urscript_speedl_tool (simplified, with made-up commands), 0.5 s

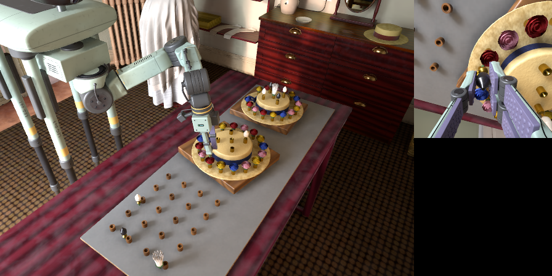R 15 680 791, 16 99 -4, 20 0 98, 16. Base. Camera 1639, 1 63 78, 100 -1 0

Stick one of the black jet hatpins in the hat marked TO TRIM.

speedl(in_tool([-0.074, 0.210, -0.042, 0.00, 0.00, 0.00]), a=5)
rq_move(228)
set_base([0.000, 0.000, 0.000])
